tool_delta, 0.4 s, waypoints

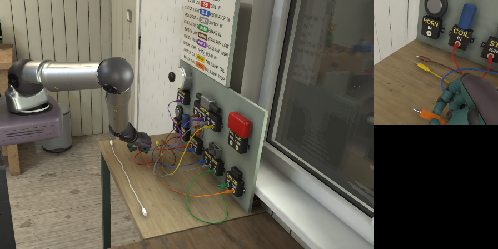R -155 712 1368, -18 90 40, 85 -6 52, 0, tips 17 34 106, 19 55 108, 7 44 67, -10 41 60, -22 41 54. Base. Camera 742, 3 39 92, 100 -7 0

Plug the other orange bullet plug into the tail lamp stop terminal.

R499490488499500503499t501504498i501496498m500500500r500500500l501500501 B500500500
